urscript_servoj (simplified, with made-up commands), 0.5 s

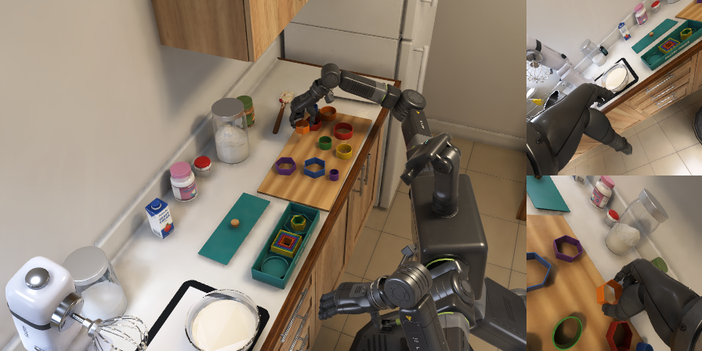R joints -20 93 50 87 98 -75 -9, 457 -542 102, 0 0 -100, 99 16 0, 29, tips 15 15 125, 15 75 126, 7 44 65, -10 41 58, -21 40 53. L joints 141 79 -67 107 112 -112 20, 301 372 284, 0 0 -100, -94 34 0, 96, tips 15 12 123, 21 -106 124, 4 -106 125, -13 -107 122, -28 -104 102. Torso joints 201. Base. Camera 372 1023 1331, 11 -72 -69, -99 -10 -6
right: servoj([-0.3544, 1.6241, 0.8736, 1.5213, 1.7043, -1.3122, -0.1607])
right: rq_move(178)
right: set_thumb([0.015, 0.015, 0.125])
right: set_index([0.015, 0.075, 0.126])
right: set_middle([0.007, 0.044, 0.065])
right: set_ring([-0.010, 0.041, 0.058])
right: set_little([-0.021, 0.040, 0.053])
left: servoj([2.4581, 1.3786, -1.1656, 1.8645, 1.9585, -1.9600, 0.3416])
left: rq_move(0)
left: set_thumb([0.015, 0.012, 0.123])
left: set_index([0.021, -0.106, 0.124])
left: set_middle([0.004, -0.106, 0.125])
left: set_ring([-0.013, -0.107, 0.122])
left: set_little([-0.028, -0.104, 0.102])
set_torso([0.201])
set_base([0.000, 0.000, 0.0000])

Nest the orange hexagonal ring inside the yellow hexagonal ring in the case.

right: servoj([-0.4592, 1.7033, 0.9680, 1.8544, 1.7411, -1.2461, 0.0712])
right: rq_move(216)
right: set_thumb([0.016, 0.031, 0.123])
right: set_index([0.017, 0.059, 0.122])
right: set_middle([0.007, 0.046, 0.063])
right: set_ring([-0.011, 0.042, 0.056])
right: set_little([-0.021, 0.041, 0.051])
set_base([0.000, 0.000, 0.0002])
